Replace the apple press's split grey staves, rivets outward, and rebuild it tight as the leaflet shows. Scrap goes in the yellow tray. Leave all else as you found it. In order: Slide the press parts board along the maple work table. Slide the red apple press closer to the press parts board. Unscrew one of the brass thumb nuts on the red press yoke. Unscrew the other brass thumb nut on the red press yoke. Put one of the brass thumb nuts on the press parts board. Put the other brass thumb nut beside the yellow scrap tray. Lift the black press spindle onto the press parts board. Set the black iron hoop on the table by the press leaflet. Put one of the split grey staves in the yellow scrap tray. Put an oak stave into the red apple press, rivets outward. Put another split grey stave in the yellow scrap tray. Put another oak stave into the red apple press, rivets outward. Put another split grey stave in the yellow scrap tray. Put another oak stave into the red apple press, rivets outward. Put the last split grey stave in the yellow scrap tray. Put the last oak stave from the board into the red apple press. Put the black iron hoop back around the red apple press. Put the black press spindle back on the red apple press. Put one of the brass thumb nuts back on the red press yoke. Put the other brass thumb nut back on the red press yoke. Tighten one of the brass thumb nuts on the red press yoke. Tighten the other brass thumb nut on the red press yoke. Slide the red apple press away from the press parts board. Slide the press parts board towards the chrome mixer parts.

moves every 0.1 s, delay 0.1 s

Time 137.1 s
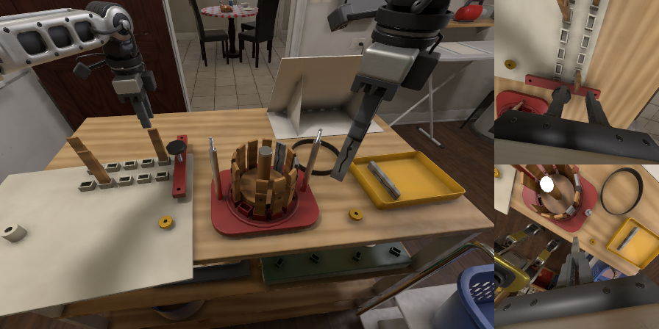C544 R543547320499600501562500578009e599510282 L431572369500600500480500598036e402518302 E505544

R555514497e531512467
R555514497502503502500e530512462
R554513499505507505500e530515456
R553513500508512509500
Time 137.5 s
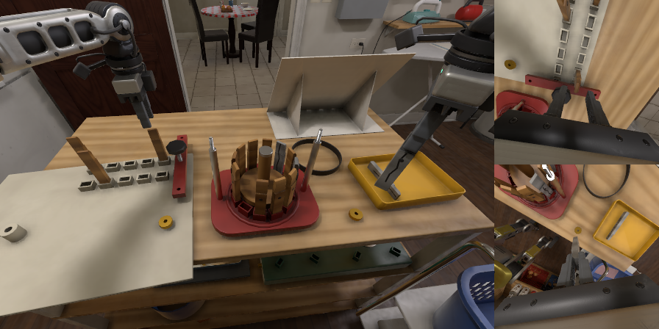C544 R567553319497600503565500576009e613516267 L431572369500600500480500598036e402518302 E505544

R552513501511515511500
R553513501513516511500
R552512502514517510500
R547513507515517509500
